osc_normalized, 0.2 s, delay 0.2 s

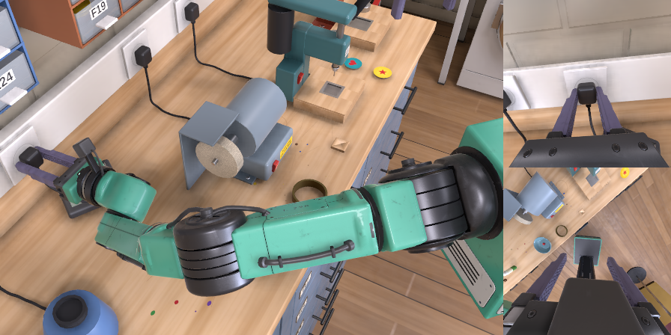R 390 36 413, 0 0 -100, 0 -100 0, 80. L 502 700 150, 70 71 -10, 71 -71 0, 33. Camera -245 511 866, 64 -19 -75, -29 -96 0

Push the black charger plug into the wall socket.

[-0.001, -0.002, 0.000, 0.000, 0.000, -0.001, -1.00, 0.021, 0.021, -0.001, 0.000, 0.000, -0.001, 0.42]
